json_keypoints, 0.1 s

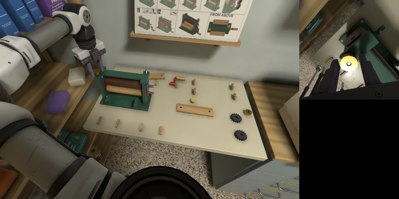R 702 332 196, 0 0 -100, 87 -50 0, 37. Base. Head 10 50. Camera 246 14 604, 64 12 -76, 18 -98 0
{"arm": {"points": [702.3, 332.1, 316.0, 677.4, 346.0, 195.9, 726.9, 317.5, 196.0]}, "base": [0.0, 0.0, 0.000], "head": [0.183, 0.868]}

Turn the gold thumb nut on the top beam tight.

{"arm": {"points": [702.1, 332.1, 317.0, 673.6, 332.7, 196.9, 730.6, 330.8, 197.0]}, "base": [-0.2, 0.1, 0.000], "head": [0.181, 0.868]}
